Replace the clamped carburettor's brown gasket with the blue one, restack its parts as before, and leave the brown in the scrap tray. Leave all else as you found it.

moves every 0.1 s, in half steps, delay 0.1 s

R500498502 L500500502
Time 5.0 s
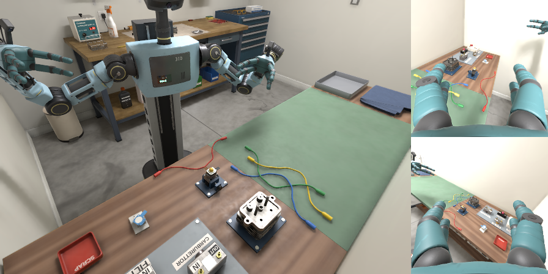C539 R397552386593515466471475408112t519434631i519566631m481566631r481434631e349609444 L549579444448516416415486550112t519566631i519434631m481434631r481566631e562629536

B503497505
B511489519
B523478537
B533468553
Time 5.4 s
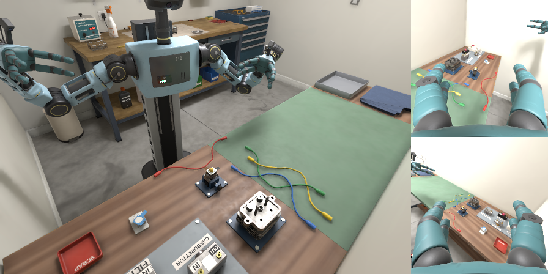C539 R403551379595515471476474407112t519434631i519566631m481566631r481434631e351609433 L551579445452515414412486546112t519566631i519434631m481434631r481566631e559629536

B539463563
B541461566
B539464563
B533469553
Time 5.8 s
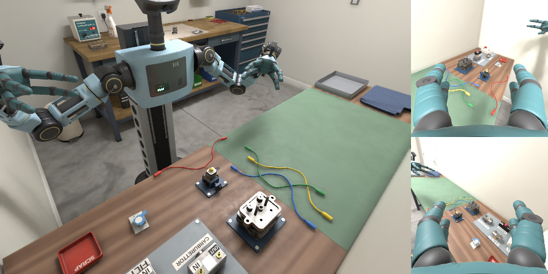C539 R427552345598515491495475403112t519434631i519566631m481566631r481434631e364609394 L558579440471516406405486527112t519566631i519434631m481434631r481566631e549629534

L502498510 B524478538
B512489520
hold
hold
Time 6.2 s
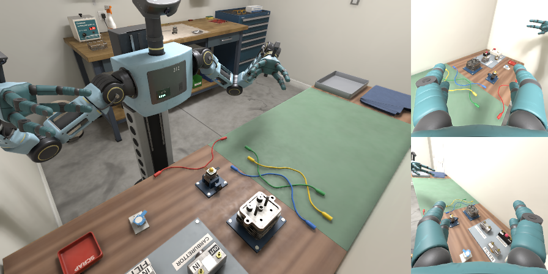C539 R435552338599516497501475403112t519434631i519566631m481566631r481434631e371609379 L561579440476516404404485522112t519566631i519434631m481434631r481566631e545630533

hold
hold
R501504494
hold
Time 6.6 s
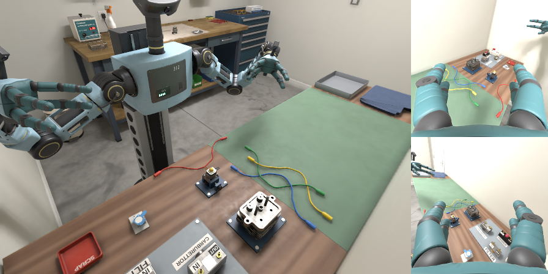C539 R435552339599515496500475403112t519434631i519566631m481566631r481434631e371609380 L561579441476516404404485522112t519566631i519434631m481434631r481566631e545629533

hold
hold
hold
hold
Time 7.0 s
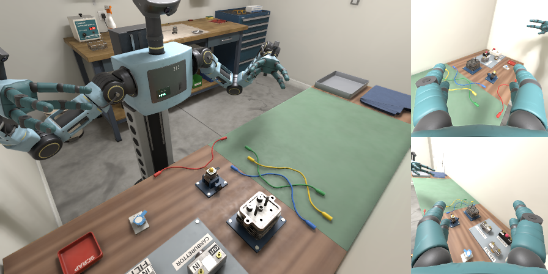C539 R434552340599515496500475403112t519434631i519566631m481566631r481434631e371609380 L561579441476516404404486522112t519566631i519434631m481434631r481566631e545629533

hold
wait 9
R501500504
R509500506500498502500
R520504510501494504500e507498493
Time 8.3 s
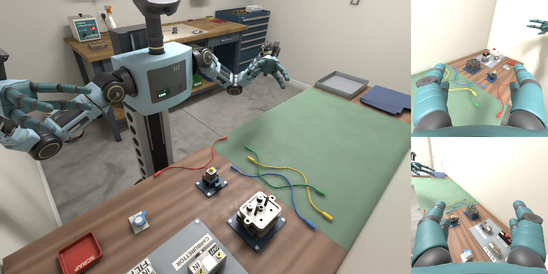C539 R434552340599515496500475403112t519434631i519566631m481566631r481434631e371609380 L561579441476516404404486522112t519566631i519434631m481434631r481566631e545629533

R537506515499488506500e515496485
R553510523500482508500e522494478
R569514532500476512500e527490472
R583518541499472516500e533486467
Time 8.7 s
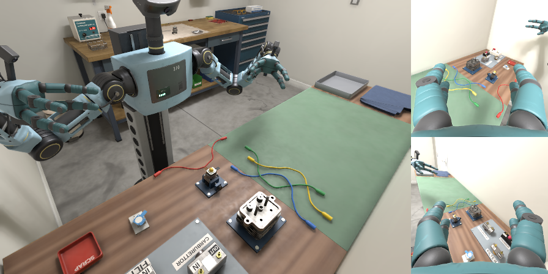C539 R440553342598519503508475403112t519434631i519566631m481566631r481434631e373608377 L561579441476516404404486522112t519566631i519434631m481434631r481566631e545629533

R593522550498470521500e536480465
R597524561495468525500e538474462
R598530569493466530500e540468462
R596534576492466534500e540460462
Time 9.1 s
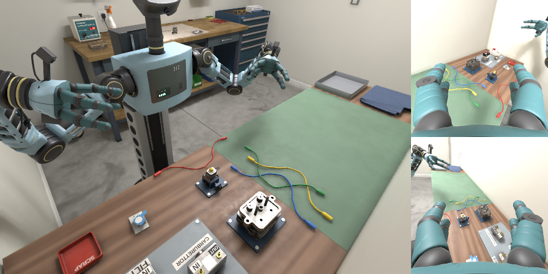C539 R455557350594530518526476406112t519434631i519566631m481566631r481434631e379605372 L561579441476516404404486522112t519566631i519434631m481434631r481566631e545629533

R590540579491466536500e535458467
R580546581489468539500e533452469
R567554577487470541500e530452474
R554558571488474543500e525450479
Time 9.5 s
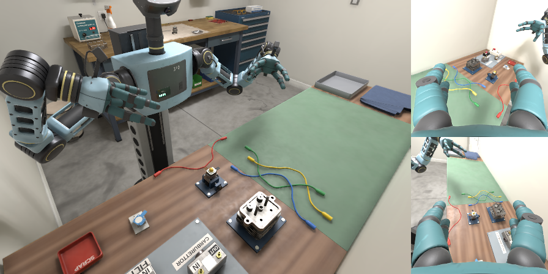C539 R470565363579552533549479415112t519434631i519566631m481566631r481434631e384597367 L561579441476516404404486522112t519566631i519434631m481434631r481566631e545629533

R540562562488478543500e517446485
R526564554488484543500e514446487
R514564544488488543500e508450490
R504562534489490541500e505454495 Le504502497
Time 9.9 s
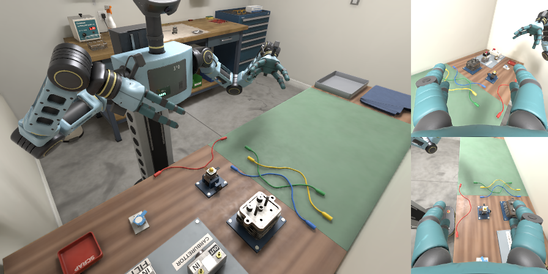C539 R475574371564568536560485421112t519434631i519566631m481566631r481434631e387589364 L561579441476516404404486522112t519566631i519434631m481434631r481566631e545629533

R497556525491494536500e502458498 Le502500498
R489552518492496532500e498464502
R486546515493498528500e496470503 Le500498498
R486538511496498523500e498478502
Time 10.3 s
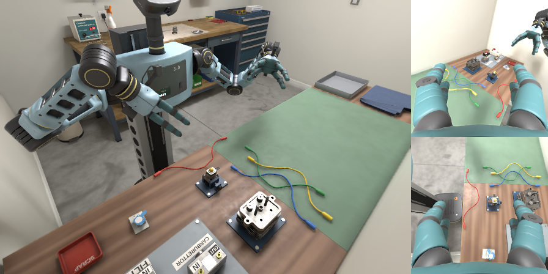C539 R474583375548581534565494424112t519434631i519566631m481566631r481434631e387583364 L561579441476516404404485522112t519566631i519434631m481434631r481566631e545629532

R487530507497500519500e498482502
R489522504499500514500e496486503
hold
R494508503
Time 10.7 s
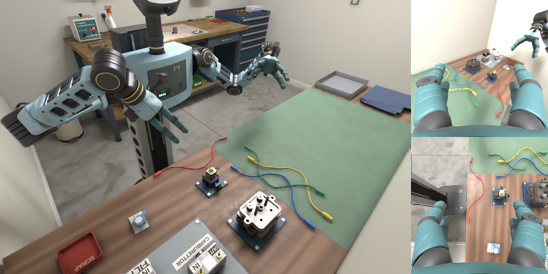C539 R472588376539586533566499424112t519434631i519566631m481566631r481434631e386581365 L561579441476516404404485522112t519566631i519434631m481434631r481566631e545629532

R496502503498500502500
hold
hold
hold
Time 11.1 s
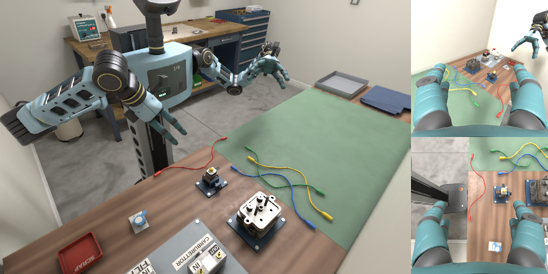C539 R472589376538587533566500424112t519434631i519566631m481566631r481434631e386581365 L561579441476516404404486522112t519566631i519434631m481434631r481566631e545629532

hold
hold
R496498503
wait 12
Rt500501500i500499500m500499500r500501500 L498500500t500499500i500501500m500501500r500499500
R500502502t500512500i500488500m500488500r500512500 L493506497503500493500t500488500i500512500m500512500r500488500
R502508502 L490512492508498486500t500488500i500512500m500512500r500488500
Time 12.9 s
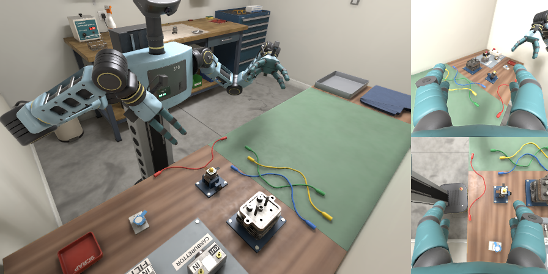C539 R472589376538587533566500424109t519438632i519563632m481563632r481437632e386581365 L561580441476516404403486522110t519562631i519437631m481437631r481563631e545629532

R504514501t500511500i500489500m500489500r500511500 L483522483512498479500t500489500i500511500m500511500r500489500
R504518499t500511499i500490499m500490499r500510499 L479530475515498473500t500489500i500511500m500511500r500489500
R506520499t500511497i500489499m500489499r500511499 L474534472519498470500t500489497i500511499m500511499r500489499
R506522499t500511491i500489494m500489494r500511494 L474536470520500468500t500489493i500511495m500511495r500489495
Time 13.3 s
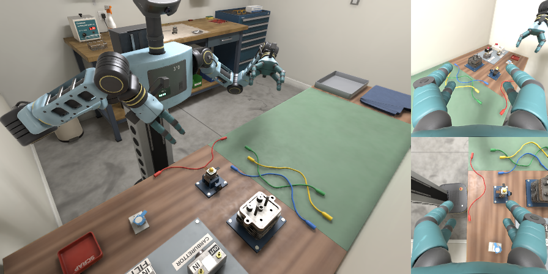C539 R473591376538587533566500424082t519452631i519550631m481550631r481450631e386581365 L559583438479525405402495520083t519549631i519450631m481450631r481550631e547627534

R508522499t500517483i500487487m500487487r500513487 L472538471522500465500t500485485i500512488m500512488r500488488
R506522499t500515484i500484483m500484483r500516483 L474538470522502465500t500485483i500516482m500516482r500484482
R506522499t500511488i500487485m500487485r500513485 L472538471522502467500t500488487i500514485m500514485r500486485
R506522501t500508493i500490489m500490489r500510489 L474538470522502467500t500492492i500510489m500510489r500490489
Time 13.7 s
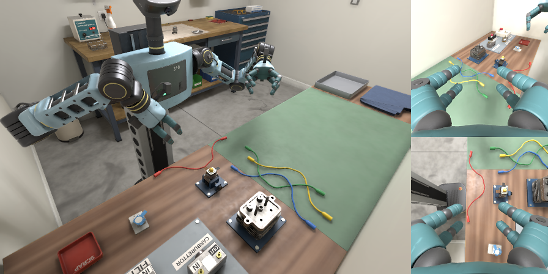C539 R474595376538587533566500425046t519471614i519533618m481533618r481467618e386582365 L555589433484539409403510521047t519530615i519467618m481467618r481533618e550622534

R508522500t500508496i500492493m500492493r500508493 L472538471522504467500t500492496i500509493m500509493r500492493
R506522501500502500500t500503498i500492496m500492496r500508496 L474538470522504467500t500492498i500508496m500508496r500492496
R506522499t500504499i500497498m500497498r500503498 L474538470523506469500t500497499i500508498m500508498r500492498
R506522499t500502500i500496499m500496499r500504499 L474538470525506469500t500496499i500501499m500501499r500499499
